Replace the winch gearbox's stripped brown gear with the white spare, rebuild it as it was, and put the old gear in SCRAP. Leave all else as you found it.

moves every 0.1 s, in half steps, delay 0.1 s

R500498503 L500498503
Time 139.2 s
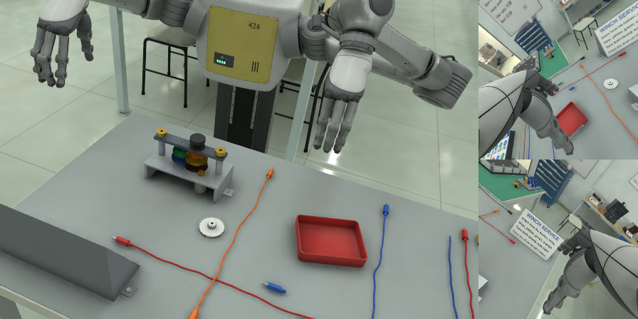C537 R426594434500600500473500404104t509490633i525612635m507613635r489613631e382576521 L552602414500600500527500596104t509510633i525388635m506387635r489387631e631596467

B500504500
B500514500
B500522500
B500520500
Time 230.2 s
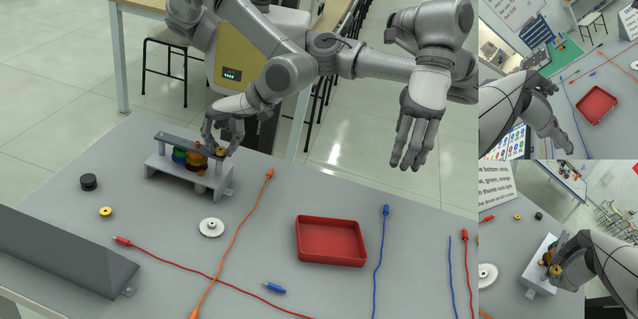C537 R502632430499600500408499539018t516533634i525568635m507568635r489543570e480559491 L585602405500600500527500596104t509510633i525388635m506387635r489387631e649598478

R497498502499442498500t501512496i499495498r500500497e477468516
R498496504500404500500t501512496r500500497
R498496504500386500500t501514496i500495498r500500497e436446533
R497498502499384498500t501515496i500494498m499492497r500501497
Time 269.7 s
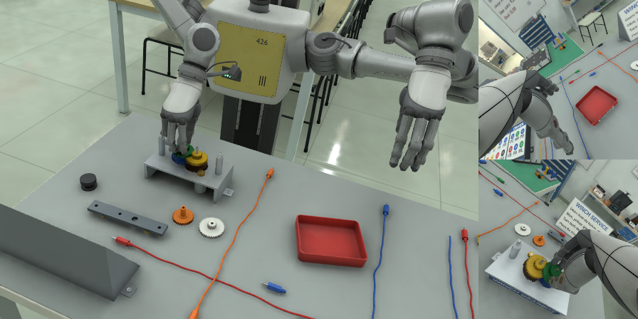C537 R481638438500600500463500407021t515530634i526566636m507567635r489543571e430542513 L585602405500600500527500596104t509510633i525388635m506387635r489387631e650598478

Rt500506499i499496499m500499499r500500497
Rt500506499m500498499
Rt500505499i499495499r500500497
R500496503t500505499m500497499r500500497
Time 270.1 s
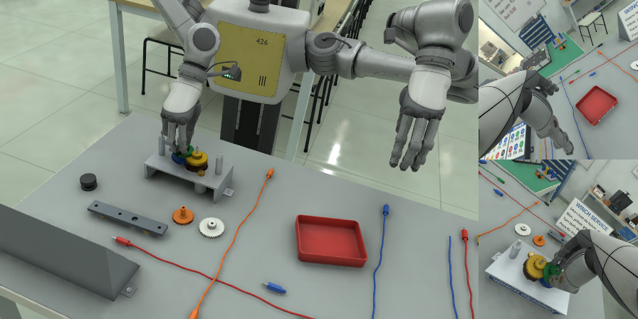C537 R481638438500600500463500407019t515532634i526566636m507567635r489543568e430542513 L585602405500600500527500596104t509510633i525388635m506387635r489387631e650598478

R500484503t500504499r500500497
R500470503t500505499r500501497
R498462504
R498462504
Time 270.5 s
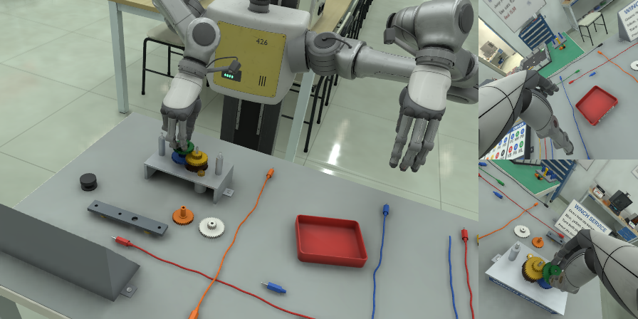C537 R481634438500600500463500407019t515532634i526566636m507567635r489544565e430541515 L585602405500600500527500596104t509510633i525388635m506387635r489387631e650598478

R500476503
hold
R498498501
hold
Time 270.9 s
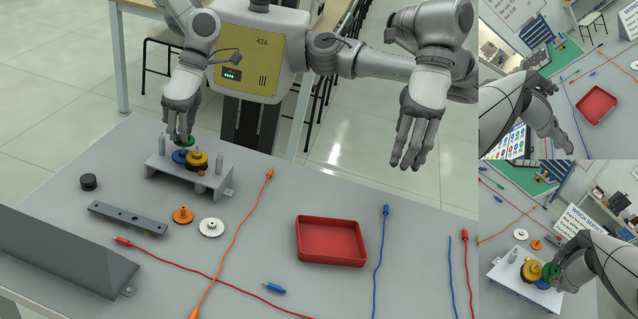C537 R481630438500600500463500407018t515532634i525565636m507566635r489544564e430539517 L585602405500600500527500596104t509510633i525388635m506387635r489387631e650598478

Rt500504499i500497499m500499499
R500504503t500501500i500499500m500499500
R498512501t500499500i500501500m500501500
R497510502
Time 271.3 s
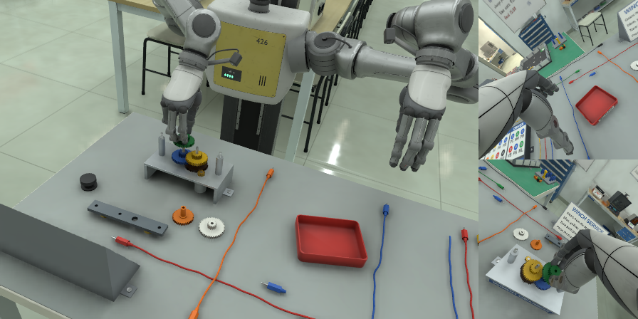C537 R481631438500600500463500407019t515531634i526566636m507567635r489544564e430539517 L585602405500600500527500596104t509510633i525388635m506387635r489387631e650598478

R497506502t500499500i500501500m500501500
R498510504t500499500i500501500m500501500
R500520503t500499500i500502500m500502500
R500526503i500503500m500502500r500500502e503512485
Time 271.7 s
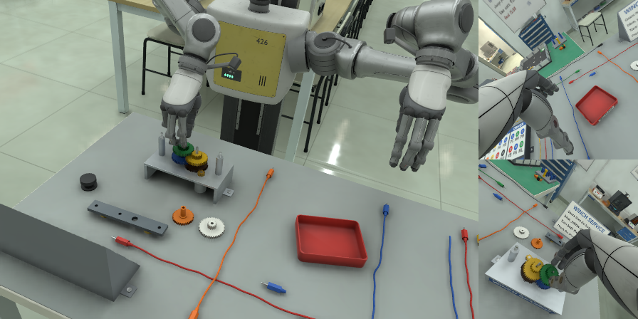C537 R481633438500600500463500407022t515530634i526567636m507568635r489544564e430541516 L585602405500600500527500596104t509510633i525388635m506387635r489387631e650598478

R498526501t500501500i500503499m500502500r500499504e503510485
Rr500499505
R500504503r500499504
Rt500501500r500500503
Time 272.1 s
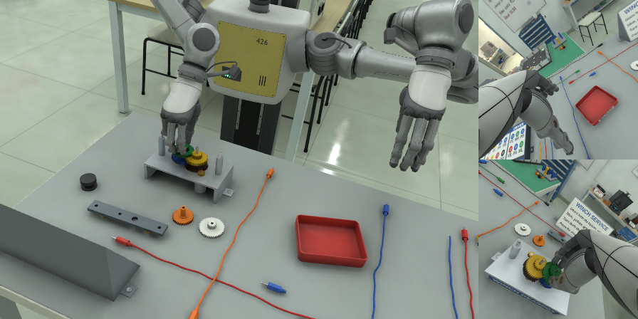C537 R481638438500600500463500407024t515530634i526570635m507570635r489543568e430542513 L585602405500600500527500596104t509510633i525388635m506387635r489387631e650598478

hold
hold
Rt500503500i500499500m500498500r500500501
Rt501505500i500496500m500495500
Rt500501500
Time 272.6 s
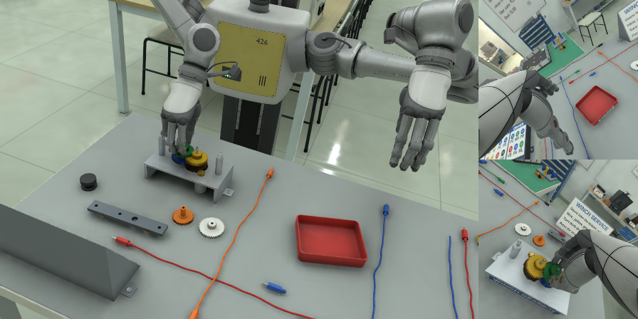C537 R481638438500600500463500407023t515531634i526570635m507570635r489543571e430542513 L585602405500600500527500596104t509510633i525388635m506387635r489387631e650598478

Ri500496500m500498500
Ri500496501m500501500
Ri500496500
Rt501504499i499500499m499498499
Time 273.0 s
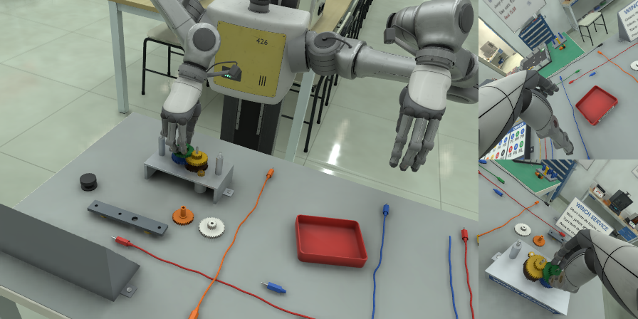C537 R481638438500600500463500407020t515531635i526566636m507567635r489543571e430542513 L585602405500600500527500596104t509510633i525388635m506387635r489387631e650598478

Rt501508498i499499498m499496498r500500497
Rt501506499i499499499m500497499
R497498502r500500497
Rt500504499r500500497
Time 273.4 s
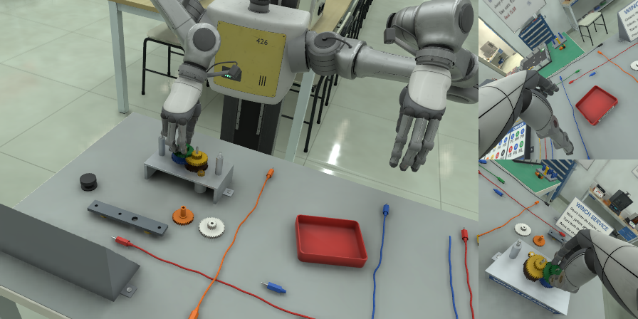C537 R481638438500600500463500407018t516532634i525567635m507567635r489543569e430542513 L585602405500600500527500596104t509510633i525388635m506387635r489387631e650598478

Rt500504499r500501497
hold
R500498503
hold
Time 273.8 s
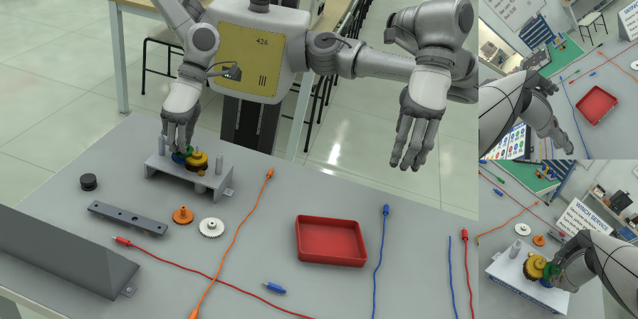C537 R481638438500600500463500407018t516532634i525567635m507567635r489544566e430542513 L585602405500600500527500596104t509510633i525388635m506387635r489387631e650598478

Rt500505499
R498492501t500505499r500500499
R498480501t500505499i500497500
R498468504t500505499i500497499m500497499
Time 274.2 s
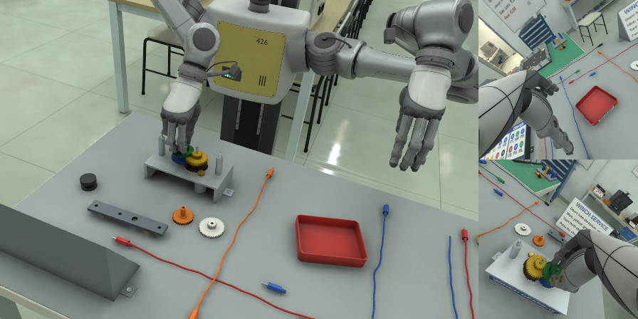C537 R481637438500600500463500407018t516532634i525567635m507567635r489544565e430542514 L585602405500600500527500596104t509510633i525388635m506387635r489387631e650598478

R498462504t500505499
R498466501t500506499
R498480501t500505498r500501499
Rt500506498
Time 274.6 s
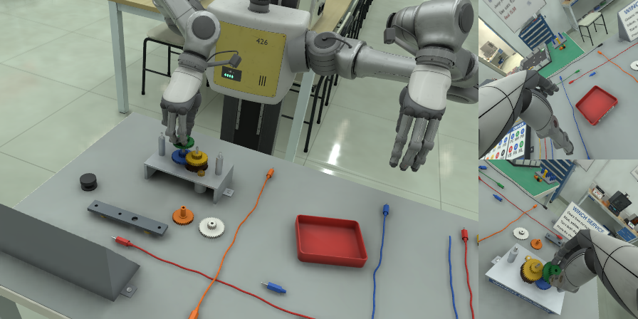C537 R480631438500600500463500407018t516532634i526566635m507567635r489544565e430540517 L585602405500600500527500596104t509510633i525388635m506387635r489387631e650598478

Rt500506498
R500498503t500506499
R497494502t500506499
R487482500500498500500t500506499
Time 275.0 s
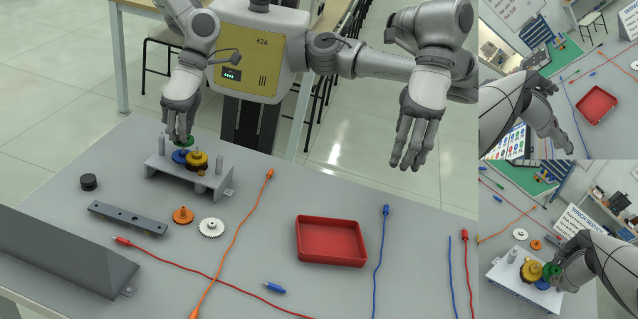C537 R481630438500600500463500407018t516532634i526566635m507567635r489545564e430539517 L585602405500600500527500596104t509510633i525388635m506387635r489387631e650598478

R469472496t500506499e484496518
R437474491t500506499e466502525
R412484486t500506498e449512525
R397502482t500506498e441524519
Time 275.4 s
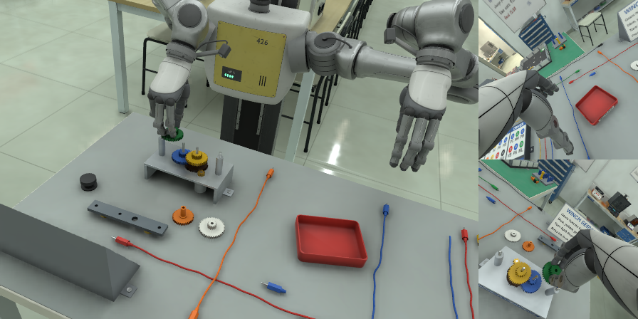C537 R474626437500600500464500407018t516532634i526566635m507567635r489545564e426539521 L585602405500600500527500596104t509510633i525388635m506387635r489387631e650598478

R399520483t500506498e443532512
R406542485t499505499e448538503
R418560486t499505499e447552491
R436576490t499506499e441570480
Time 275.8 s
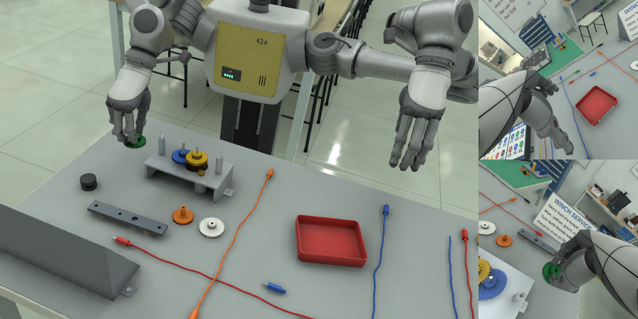C537 R452631432500600500464500407018t516532634i526566635m507567635r489545564e414544525 L585602405500600500527500596104t509510633i525388635m506387635r489387631e650598478

R451588493t499506499
R469592496t499506499
R484586500t499506498
R495566504t499506498
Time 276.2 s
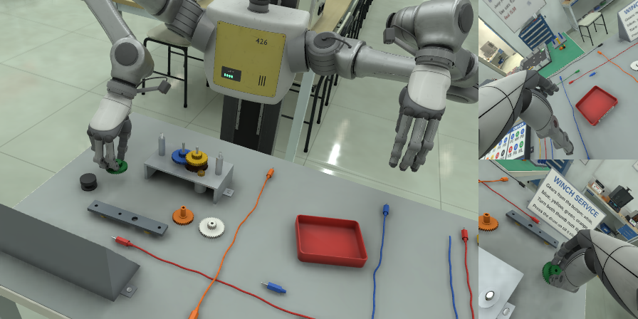C537 R443650430500600500464500407018t516532634i526566635m507567635r489545564e404558520 L585602405500600500527500596104t509510633i525388635m506387635r489387631e650598479

R498542504t499506498
R500518503t499506499
Rt499506499
Rt499505499
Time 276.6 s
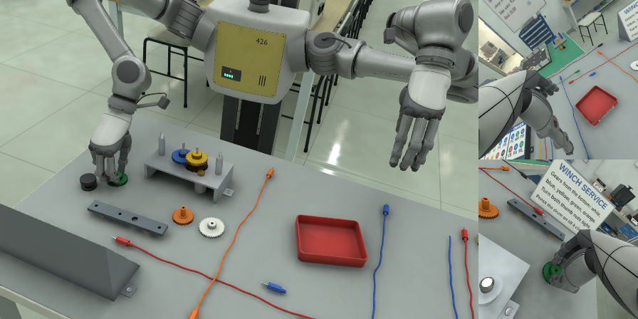C537 R442657430500600500464500407018t516533634i526566635m507567635r489545564e402564517 L585602405500600500527500596104t509510633i525388635m506387635r489387631e650598479

Rt499505499
Rt499503499i500498499m500498499
R498498501t500501500i500499500m500499500
Rt500499500i500501500m500501500
hold
R500492503t500499500i500501500m500501500
R500476503t500499500i500502500m500502500e508484504
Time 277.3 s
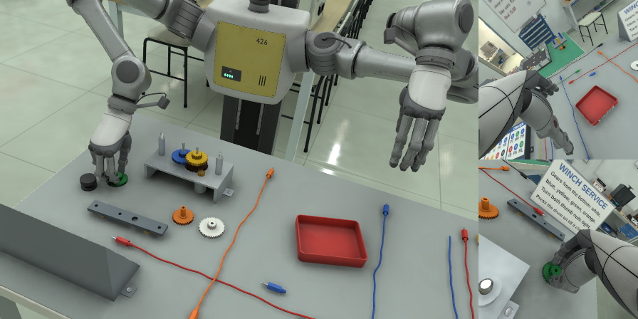C537 R442657430500600500464500407020t515531634i526567635m507568635r489545564e402564517 L585602405500600500527500596104t509510633i525388635m506387635r489387631e650598479

R500456503e512472511
R505434503r500500501e515462519
R514418504i500501500m500501500r500499504e520454522
R529408505r500499505e529448518
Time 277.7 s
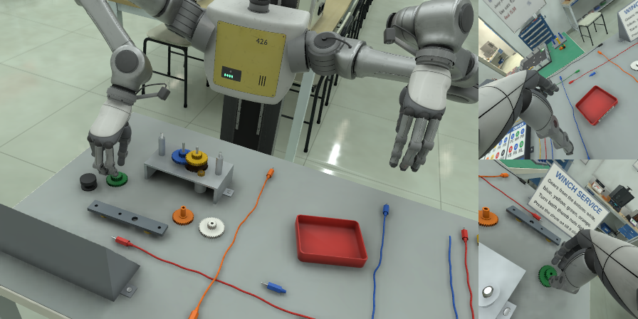C537 R443652430500600500464500407023t515530634i526569635m507570635r489545564e403559520 L585602405500600500527500596104t509510633i525388635m506387635r489387631e650598479

R548410506r500499505e539450510
R570422508i500501500e547454498
R584440510t500501500r500499502e555460489
R596456511e562466479
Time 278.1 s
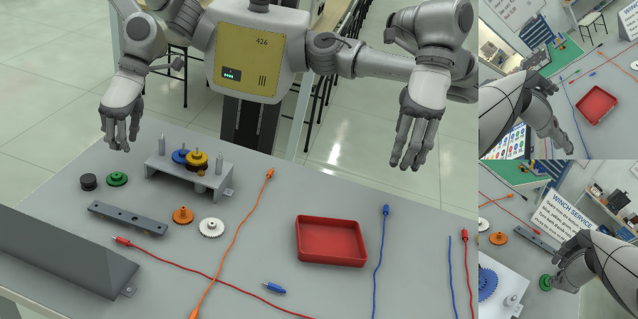C537 R452632431500600500464500407024t515530634i526570635m507570635r489544570e410549523 L585602405500600500527500596104t509510633i525388635m506387635r489387631e650598479

R601474512e566472471
R602490513e568478464
R601504512e569486461
R593520511e565498459
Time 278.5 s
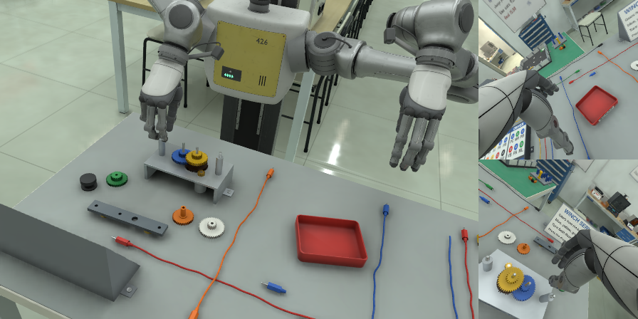C537 R473626433500600500464500407023t515531634i526570635m507570635r489543571e424542518 L585602405500600500527500596104t509510633i525388635m506387635r489387631e650598478

R574532510e555508459
R541544506e531516465
R511550504
R497548502
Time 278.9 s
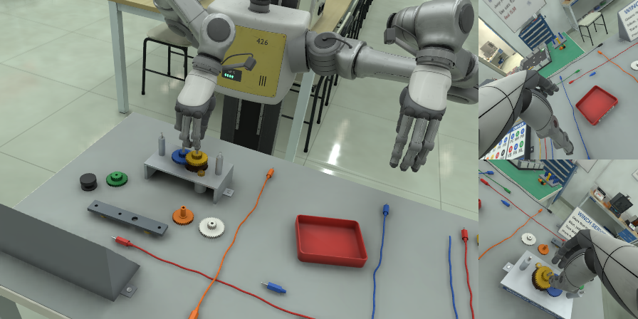C537 R489632435499600500464500407023t515531634i526570635m507570635r489543571e435542511 L585602405500600500527500596104t509510633i525388635m506387635r489387631e650598478

R497536502
R500518503
hold
hold
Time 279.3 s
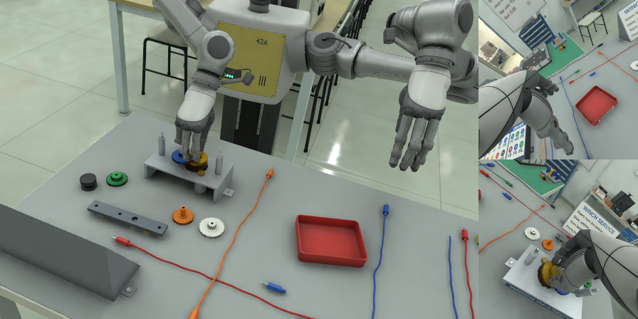C537 R489640435500600500464500407023t515531634i526570635m507570635r489543571e434546507 L585602405500600500527500596104t509510633i525388635m506387635r489387631e650598478

hold
Rt500502500i499499500m500498500
R497498502t501505500i499496500m500495500
hold
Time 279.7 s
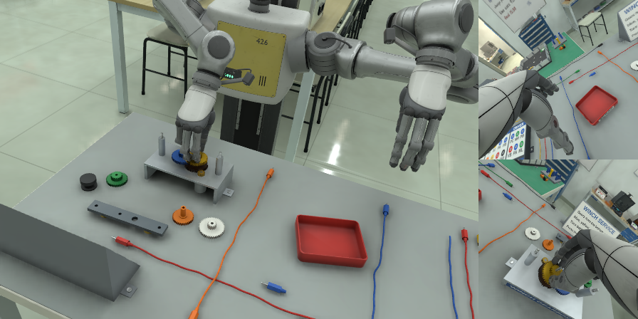C537 R489640435500600500464500407021t515532634i526570635m507569635r489543571e434546507 L585602405500600500527500596104t509510633i525388635m506387635r489387631e650598478

Rt500502500i500496500m500495500
Rt500500499i500496501m499500500
R498498501t500504499i501500500m499498499
Rt501509498i500499499m500497498r500501498
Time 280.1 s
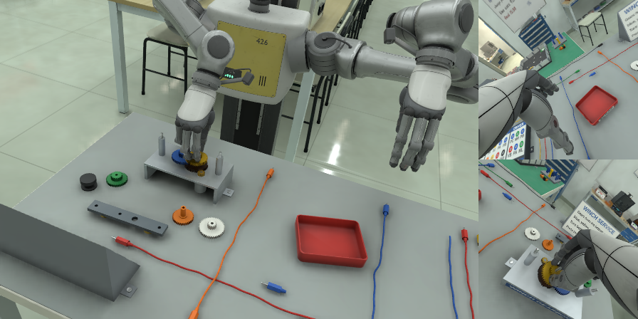C537 R489640435500600500464500407017t516533634i526566636m507567636r489543571e434546507 L585602405500600500527500596104t509510633i525388635m506387635r489387631e650598478

Rt501508499i500500499m500497499r500500497
Rt501506499r500500497
R498494501r500500497
R498480501
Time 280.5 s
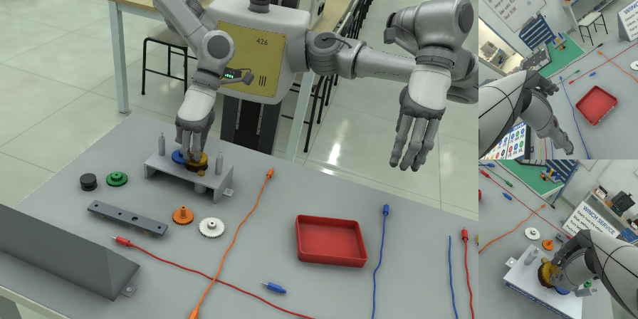C537 R489640435500600500464500407016t516534635i526567635m507566636r489543568e434546507 L585602405500600500527500596104t509510633i525388635m506387635r489387631e650598478

R498462501r500501498
R500452503i499498499e503478520
R500452503t501507498r500501499e505480519
R498468501t501507498r500501499e503488510
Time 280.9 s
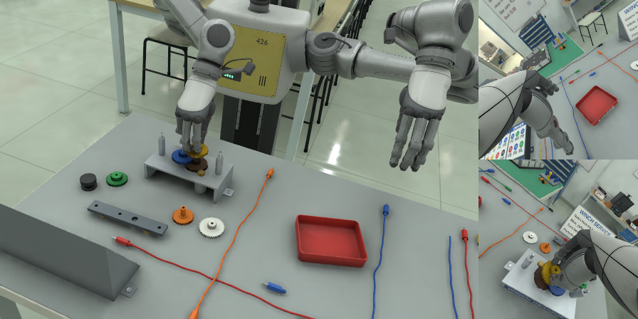C537 R489633435500600500464500407016t516534635i526567635m507566636r489545565e434543510 L585602405500600500527500596104t509510633i525388635m506387635r489387631e650598478

Rr500500499
Rt500505499r500500499
hold
R498496504
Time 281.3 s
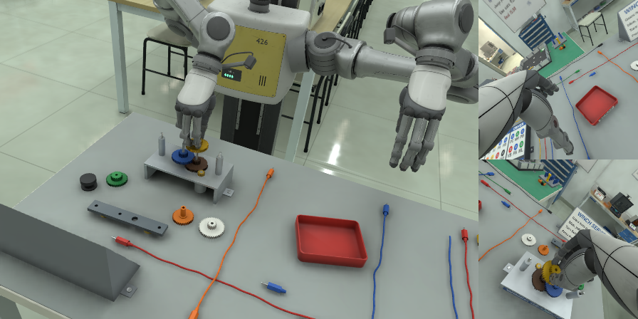C537 R489630435500600500464500407016t516535634i525567635m507567636r489545564e434541512 L585602405500600500527500596104t509510633i525388635m506387635r489387631e650598478

R490488500
R477482493502502499500
R450488479
R427502469500500500500
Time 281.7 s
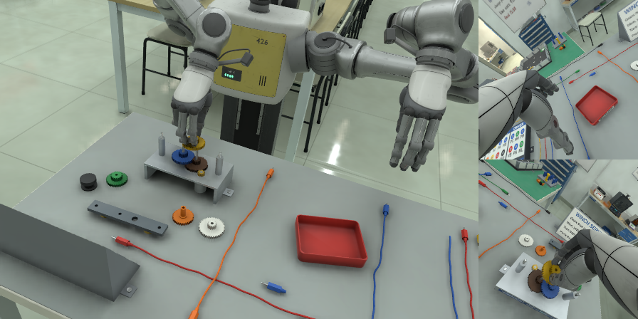C537 R486628434500600501463501407016t516535635i525567635m507567636r489545564e433541513 L585602405500600500527500596104t509510633i525388635m506387635r489387631e650598478

R413516462t500506498e453528499
R412526463t500505499e456532496
R416538465t500505499e460538491
R421548468t500505499e460544485
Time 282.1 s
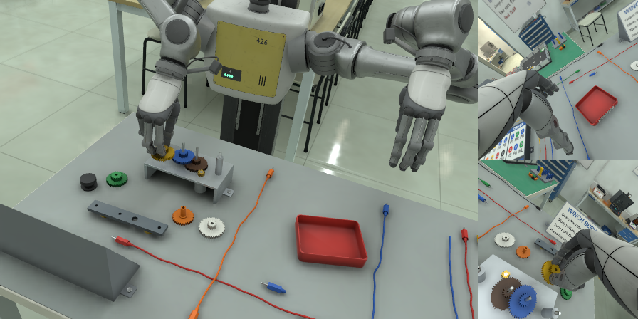C537 R470631426500600501464501407015t516535634i525567635m507566636r489545564e424546513 L585602405500600500527500596104t509510633i525388635m506387635r489387631e650598478

R430560469t500505498e465548479
R439570474t499505498e470552475
R456578484t499505499e479552473
R473576491t499505499e483550472
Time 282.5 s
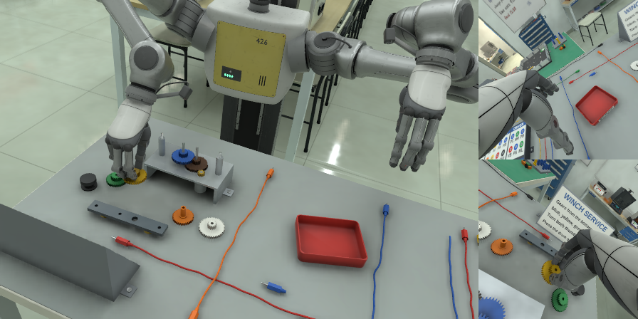C537 R455646419500600501464501407015t516535634i525567635m507566636r489545564e416555510 L585602405500600500527500596104t509510633i525388635m506387635r489387631e650598479

R489560499t499505499e490542475
R497542502t499505499e495530481
R500522503t499505499
Rt499505499
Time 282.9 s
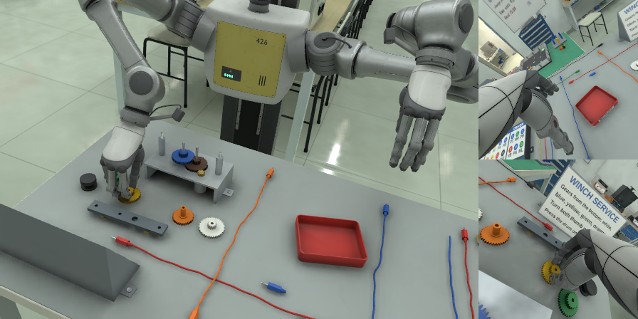C537 R452657418500600501463501407016t516535634i525567635m507566636r489545564e414563506 L585602405500600500527500596104t509510633i525388635m506387635r489387631e650598479

Rt499505499m500497499
Rt499505499
Rt499504499m500498499
R500500503t500501500i500499500m500499500
R500498503t500499500i500501500m500501500
hold
R500496503t500499500i500501500m500501500
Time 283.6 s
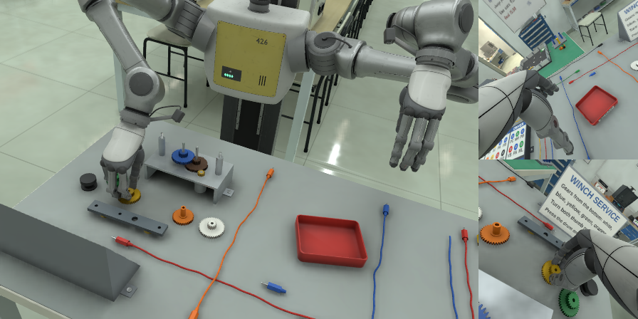C537 R452657418500600500464500407016t516534635i525568635m507566636r489545564e414564505 L585602405500600500527500596104t509510633i525388635m506387635r489387631e650598479

R500482503t500499500i500502500m500502500
R502464503t500498500i500502500m500503500
R509442508i500502500
R518428516t500498500r500499503e516456523
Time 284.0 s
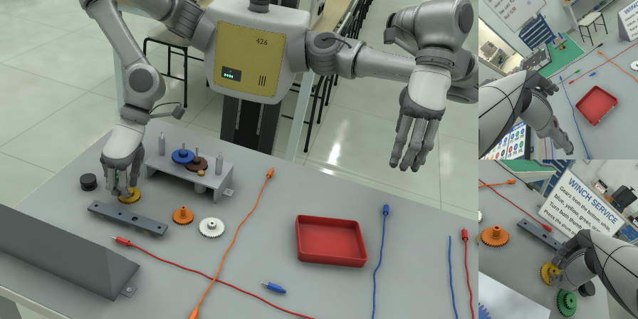C537 R453654418500600500464500407020t516533635i525570635m507569636r489545564e414562507 L585602405500600500527500596104t509510633i525388635m506387635r489387631e650598479

R536422530i500500501r500499505e523450525
R552426540r500499505e527450524
R565436550i500499500r500499504e532452521
R571446554e534456517
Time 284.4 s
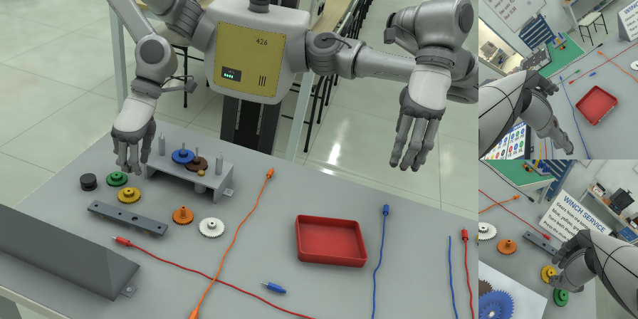C537 R460639423500600500464500407023t515531635i525571636m507570636r489544569e417552512 L585602405500600500527500596104t509510633i525388635m506387635r489387631e650598479

R576456557e537460514
R576468557r500500501e539466507
R562494546e533482497
R540520532e523498484
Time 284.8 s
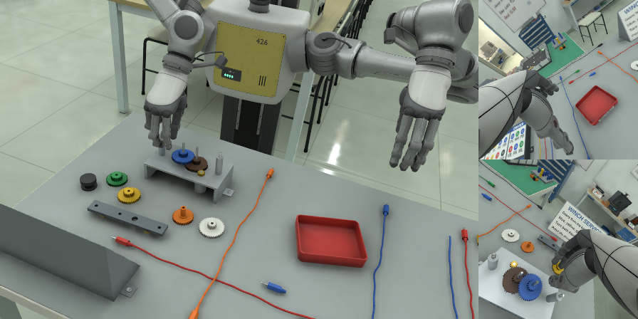C537 R475630434500600500464500407023t515531635i525570635m507570636r489543571e424543516 L585602405500600500527500596104t509510633i525388635m506387635r489387631e650598478

R518542516e511514476
R506550508e503524472
R500546503e499526473
R500536503e498522478
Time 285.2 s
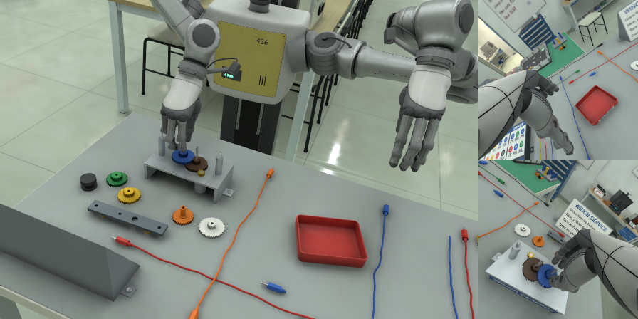C537 R481636438500600500463500407023t515531635i525570635m507570636r489543571e427544513 L585602405500600500527500596104t509510633i525388635m506387635r489387631e650598478

R500520503e499512486
Re499506493
R497500502
hold
